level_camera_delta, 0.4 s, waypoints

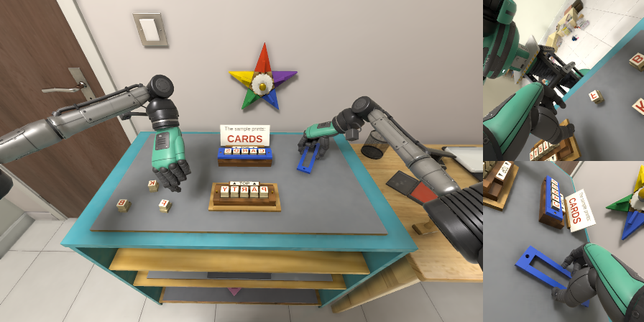R 244 442 507, 0 100 2, -88 -1 47, 26, tips 15 18 124, 15 73 125, 6 44 70, -9 40 62, -21 39 56. L -162 369 319, 23 97 2, 2 -2 100, 20, tips 15 -22 124, 15 -72 126, 6 -43 74, -10 -40 66, -21 -39 60. Base. Head 1 36. Camera 474, 0 69 73, 100 0 0

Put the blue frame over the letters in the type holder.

R456476466500524500485t501513498i501490498m500500496r500500496l500500498 L500500500t500500500i500500500m500500499r500500500l500500500 B500500500 E500499
